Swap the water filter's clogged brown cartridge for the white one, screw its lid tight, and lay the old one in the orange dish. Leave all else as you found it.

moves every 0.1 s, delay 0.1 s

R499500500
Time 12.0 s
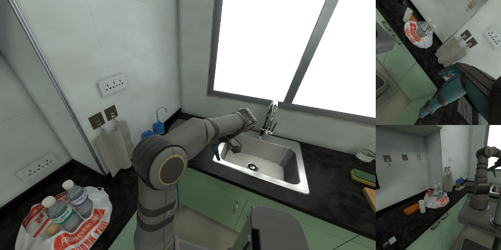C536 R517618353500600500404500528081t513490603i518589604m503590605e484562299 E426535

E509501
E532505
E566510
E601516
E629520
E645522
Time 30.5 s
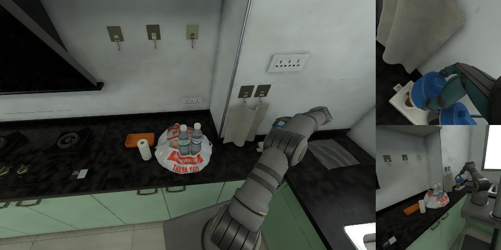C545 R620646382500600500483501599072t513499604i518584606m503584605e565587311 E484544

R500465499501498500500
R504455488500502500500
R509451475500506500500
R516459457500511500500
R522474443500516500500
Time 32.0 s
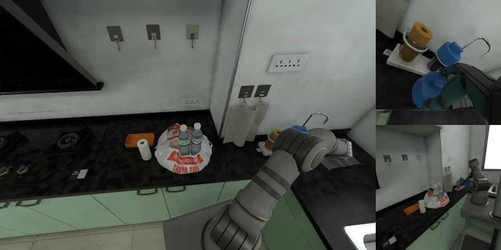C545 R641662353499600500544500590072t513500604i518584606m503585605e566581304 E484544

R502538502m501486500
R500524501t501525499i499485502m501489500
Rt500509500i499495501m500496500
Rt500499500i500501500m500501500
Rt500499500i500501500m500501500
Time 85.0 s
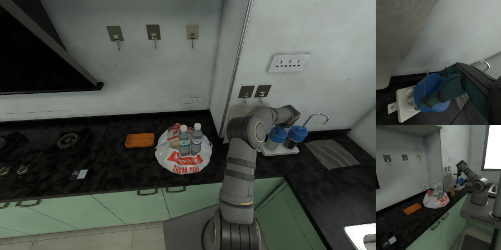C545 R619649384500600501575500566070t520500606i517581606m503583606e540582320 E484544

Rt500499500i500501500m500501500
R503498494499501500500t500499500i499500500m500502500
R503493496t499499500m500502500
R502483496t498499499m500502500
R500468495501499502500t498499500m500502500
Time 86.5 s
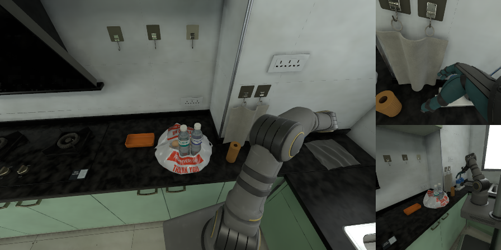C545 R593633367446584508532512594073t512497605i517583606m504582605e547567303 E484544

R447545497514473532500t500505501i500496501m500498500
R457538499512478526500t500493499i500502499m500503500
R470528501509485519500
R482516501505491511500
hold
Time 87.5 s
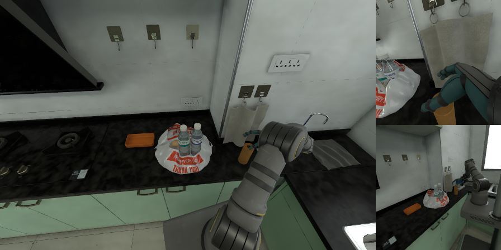C545 R574648366418557497496501600072t512497605i517581606m504582605e558580310 E484544

R510496498500503500500
R521494495500506500500
R538495489500511500500
R546500485500514500500e515507494
R537510486500513500500
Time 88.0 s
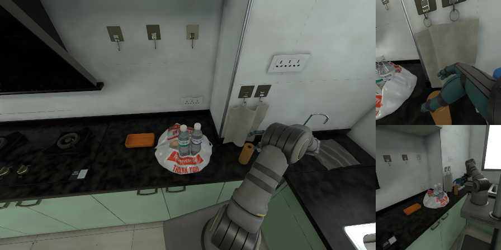C545 R581646364418557502503501600072t512497605i517581606m504582605e560580309 E484544

R519520491500510500500
R499526496
R486529500
R479529502
R477528503t500502500i500498500m500497500
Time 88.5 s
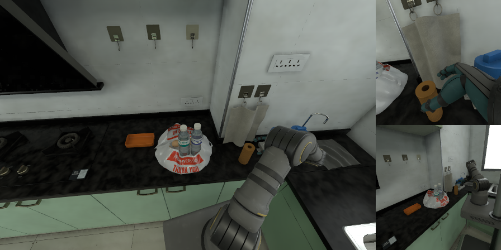C545 R585654362418557511513501599072t512497605i517581606m504582605e563583308 E484544

R479525503t500504500i500496500m500495500
R483520503
R489513502t501500500i500501500m500499500
Rt500507500i500496500m500497500
Rt500501500i500499500m500499500
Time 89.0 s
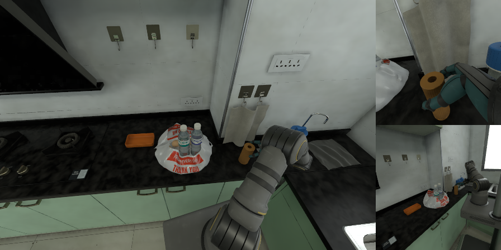C545 R579662363419557511513501599065t513500605i517579606m504577605e562584311 E484544

Rt500505500i500497500m500498500
Rt500498500i500501500m500501500
hold
Rt500501500i500499500m500497500
Ri500497500m500495500
hold
Rt500503500i500497500m500495500
Ri500497500m500501500
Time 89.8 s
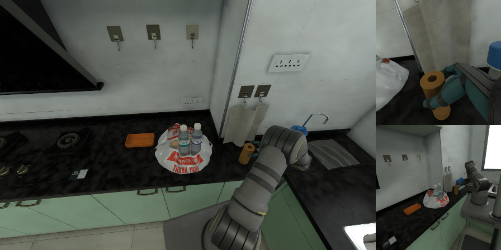C545 R579662363419557511513501599057t513504605i517574606m504573605e562584311 E484544

Rt500503500i500497500m500501500
Rt500503500i500497500
Ri500496500
Rt500503500
Rt500499500i500501500
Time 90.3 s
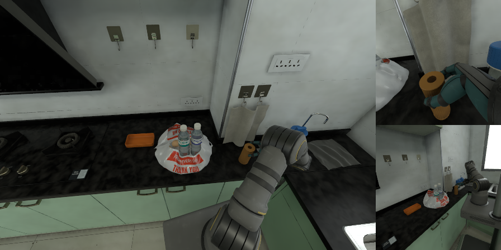C545 R579662363419557511513501599051t513508605i517570606m504573605e562584311 E484544

Rt500511499i500494499m500496499
Rt501523496i500486498m500492498
Rt502531493i500480497m500489498
Ri500480497
Rt503531492i500477496m500487499
Rm500487498
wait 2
R499498500
R499494500
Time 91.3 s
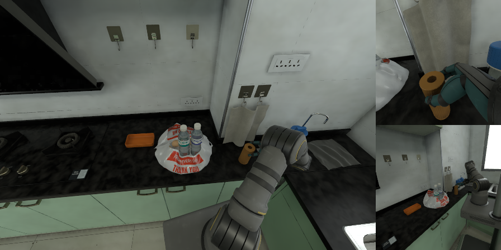C545 R579663363419557511513501599046t513510605i518569605m504570605e562584311 E484544

R499489500
R498478500500500498500
R495467500500500496500
R485453498500499489500
R473443497500498481500
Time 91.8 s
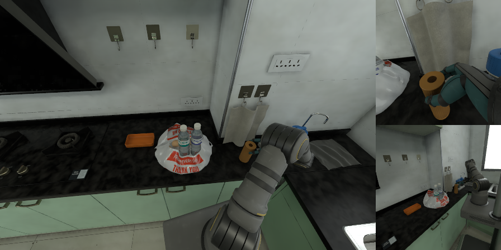C545 R578656362420559511514500599046t513510605i518569605m504570605e560580309 E484544

R458435496499496471500
R445431498499495463500
R434431502498495458500
R428434507499494456500
R426437513499494455500
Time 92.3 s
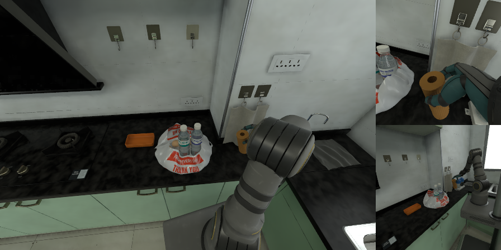C545 R561634362450586505508499600046t513510605i518569605m504570605e539559289 E484544

R426439518501494454500
R426440522502494453500
R429442523502494454500
R440451520502495460500
R455462515502497470500
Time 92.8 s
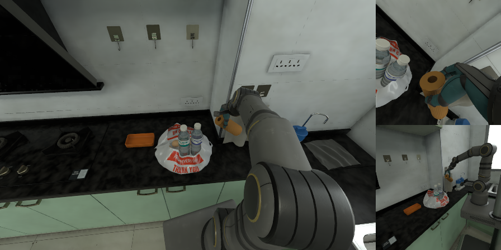C545 R535613368506600502498498600046t513510605i518569605m504570605e529554264 E484544

R474476509502499481500
R487487505
hold
hold
hold
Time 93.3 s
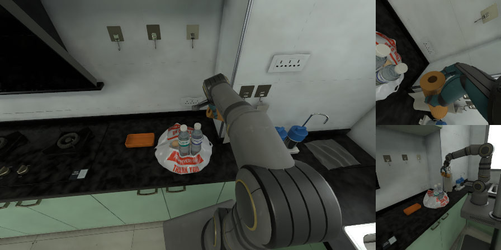C545 R527605371527596504496497600046t513510605i518569605m504570605e526554265 E484544

hold
hold
hold
R501500501
R502500501
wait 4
B501503500
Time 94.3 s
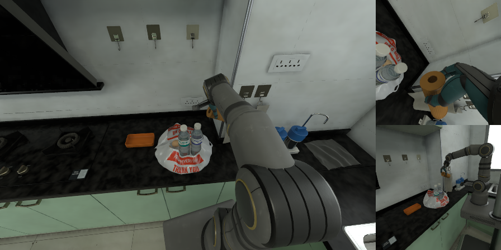C545 R527605371527596504496497600046t513510605i518569605m504570605e526554265 E484544

B502511500
B504523500
B507536500
B510547500
Rt503532491i498478495 B512557500
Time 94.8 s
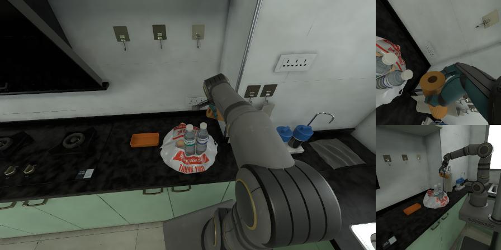C545 R527605371527596504496497600046t513510605i518569605m504570605e528554266 E484544

B512563500
B513568500
B513569500
B514568500
B513564500
